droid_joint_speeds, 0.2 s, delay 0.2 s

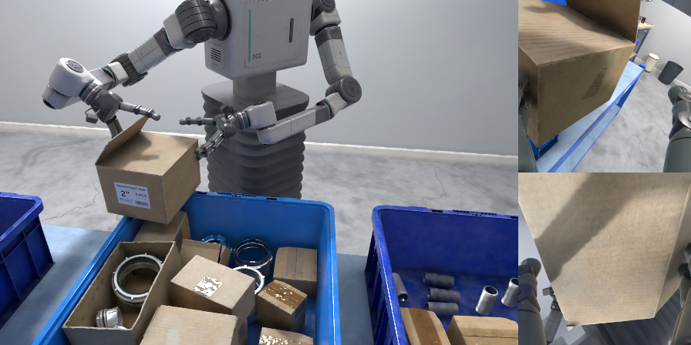R joints -55 19 73 112 -71 96 -78, 154 -527 391, 54 54 -64, -54 -36 -76, 126, tips 0 -75 145, 12 83 142, -12 82 143. L joints 40 -2 -92 84 -72 18 -146, 164 -383 344, -27 -95 -17, -94 22 26, 126, tips 0 75 145, 12 -81 143, -12 -82 143. Torso joints 372. Camera 1147 -883 855, -68 53 -50, 61 79 1

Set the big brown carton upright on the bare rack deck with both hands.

[-0.01, 0.00, 0.02, 0.02, 0.01, 0.01, 0.01, 0.02, 0.000, 0.000, 0.000, 0.000, -0.016, 0.002, 0.000, -0.016, 0.002, 0.03, 0.00, -0.01, 0.02, -0.01, -0.01, 0.04, 0.04, 0.000, 0.000, 0.000, 0.000, 0.014, 0.005, 0.000, 0.015, 0.004, 0.000]
